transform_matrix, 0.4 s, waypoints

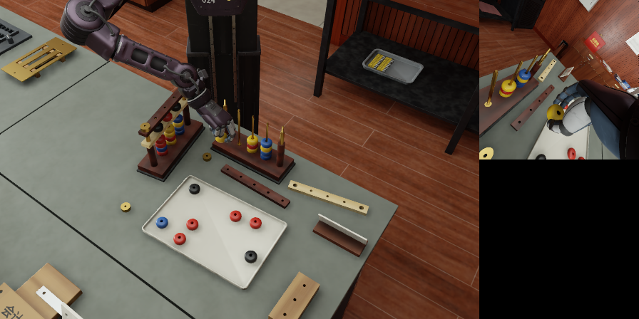R 401 -5 180, 1 0 -100, 51 86 0, 26, tips 13 21 104, 20 59 105, 5 60 105, -9 36 47, -18 35 43. Base. Camera 1270 36 1061, -66 1 -75, 2 100 -1
matrix: -0.859 0.512 0.008 0.401 0.512 0.859 -0.002 -0.005 -0.008 0.002 -1.000 0.180; gripper: 0.026; thumb: 0.013 0.021 0.104; index: 0.020 0.059 0.105; middle: 0.005 0.060 0.105; ring: -0.009 0.036 0.047; little: -0.018 0.035 0.043
base: 0.000 0.000 0.000

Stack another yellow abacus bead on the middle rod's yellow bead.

matrix: -0.997 0.077 0.002 0.356 0.077 0.997 0.000 0.050 -0.002 0.001 -1.000 0.210; gripper: 0.012; thumb: 0.014 0.034 0.101; index: 0.019 0.052 0.104; middle: 0.005 0.053 0.103
